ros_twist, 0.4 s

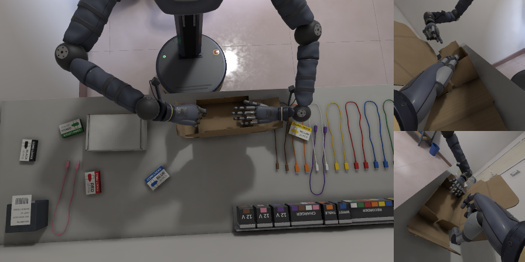R 540 -33 952, 10 18 -98, 0 98 18, 37, tips 15 11 113, 15 82 114, 6 44 75, -10 40 66, -21 39 60. L 511 225 808, -17 -48 -86, 0 87 -49, 29, tips 54 -104 75, 26 -143 97, 4 -153 102, -18 -145 98, -40 -123 85. Base. Camera 712 -42 1778, -14 2 -99, 9 100 1

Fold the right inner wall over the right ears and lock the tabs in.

right_twist: {linear: {x: -0.010, y: -0.022, z: 0.028}, angular: {x: 0.17, y: 0.19, z: 0.02}}
right_gripper: {position: 0.037}
right_thumb: {thumb_x: 0.002, thumb_y: 0.000, thumb_z: 0.001}
right_index: {index_x: 0.000, index_y: 0.000, index_z: 0.000}
right_middle: {middle_x: 0.000, middle_y: 0.000, middle_z: -0.002}
right_ring: {ring_x: 0.000, ring_y: 0.000, ring_z: 0.000}
right_little: {little_x: 0.000, little_y: 0.000, little_z: 0.000}
left_twist: {linear: {x: 0.000, y: 0.000, z: 0.000}, angular: {x: 0.00, y: 0.00, z: 0.00}}
left_gripper: {position: 0.034}
left_thumb: {thumb_x: 0.003, thumb_y: 0.002, thumb_z: -0.001}
left_index: {index_x: 0.000, index_y: 0.000, index_z: 0.000}
left_middle: {middle_x: 0.000, middle_y: 0.000, middle_z: 0.000}
left_ring: {ring_x: 0.000, ring_y: 0.000, ring_z: 0.000}
left_little: {little_x: 0.000, little_y: 0.000, little_z: 0.000}
cmd_vel: {linear: {x: 0.000, y: 0.000}, angular: {z: 0.000}}
